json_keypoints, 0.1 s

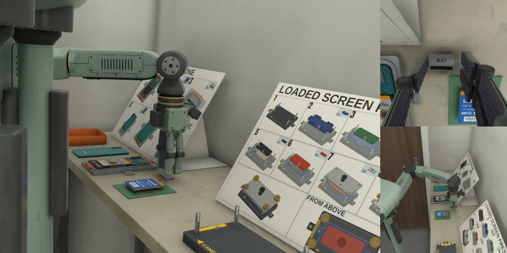R 527 -365 37, 1 -2 -100, -92 -39 0, 48. Base. Camera -461 -249 333, 97 -16 -19, -15 -99 8
{"arm": {"points": [525.5, -362.5, 156.5, 558.3, -351.4, 36.7, 495.8, -378.0, 36.4]}, "base": [0.0, 0.0, 0.000]}

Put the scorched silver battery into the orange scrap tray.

{"arm": {"points": [512.4, -321.0, 184.5, 556.6, -318.8, 66.5, 485.8, -349.0, 64.5]}, "base": [-0.2, 0.0, 0.000]}
